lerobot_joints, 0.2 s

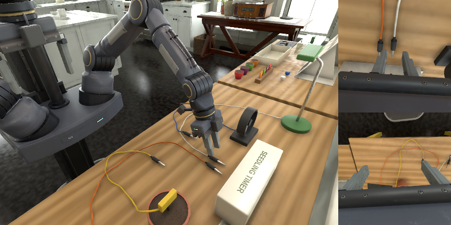R joints -18 6 16 92 -18 93 34, 354 -131 349, 0 0 -100, 0 100 0, 110. L joints -5 54 -2 73 -30 38 18, 661 167 53, 34 -2 -94, 7 100 0, 31. Torso joints 524. Base. Camera 833 -281 529, -51 64 -58, 80 60 -3
{"right_j1.pos": -17.8, "right_j2.pos": 6.1, "right_j3.pos": 15.7, "right_j4.pos": 92.0, "right_j5.pos": -18.3, "right_j6.pos": 93.4, "right_j7.pos": 34.3, "right_grip.pos": 100, "left_j1.pos": -5.2, "left_j2.pos": 53.6, "left_j3.pos": -1.8, "left_j4.pos": 72.7, "left_j5.pos": -29.8, "left_j6.pos": 37.7, "left_j7.pos": 18.1, "left_grip.pos": 28, "t1.pos": 524.4, "forward.pos": 0.0, "left.pos": 0.0, "turn_left.pos": 0.0}

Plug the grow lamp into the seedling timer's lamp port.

{"right_j1.pos": -17.8, "right_j2.pos": 6.1, "right_j3.pos": 15.7, "right_j4.pos": 92.0, "right_j5.pos": -18.3, "right_j6.pos": 93.4, "right_j7.pos": 34.3, "right_grip.pos": 100, "left_j1.pos": -5.2, "left_j2.pos": 54.5, "left_j3.pos": -2.0, "left_j4.pos": 72.3, "left_j5.pos": -29.8, "left_j6.pos": 37.2, "left_j7.pos": 18.2, "left_grip.pos": 23, "t1.pos": 524.4, "forward.pos": -0.1, "left.pos": 0.1, "turn_left.pos": 0.0}
